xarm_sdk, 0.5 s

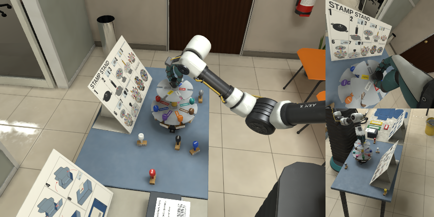R 562 -432 255, 1 1 -100, 80 -60 0, 25, tips 15 28 124, 24 67 126, 6 69 125, -10 40 59, -21 40 54. Base. Camera 303 319 888, 27 -65 -71, -93 -37 -1
arm.set_servo_cartesian([561.6, -431.8, 255.3, -179.9, -0.7, 53.1])
arm.set_gripper_position(220)
arm.move_thumb(14.9, 27.8, 124.0)
arm.move_index(24.4, 66.9, 125.7)
arm.move_middle(6.1, 68.5, 125.2)
arm.move_ring(-9.8, 40.2, 59.3)
arm.move_little(-21.4, 40.0, 53.5)
base.move(0.0, 0.0, 0.0)

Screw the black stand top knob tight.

arm.set_servo_cartesian([562.1, -431.9, 254.1, -179.8, 0.2, -4.5])
arm.set_gripper_position(96)
arm.move_thumb(16.1, 39.0, 121.1)
arm.move_index(22.3, 59.1, 123.7)
arm.move_middle(6.4, 61.6, 123.3)
arm.move_ring(-9.8, 42.2, 56.2)
arm.move_little(-21.4, 41.0, 51.5)
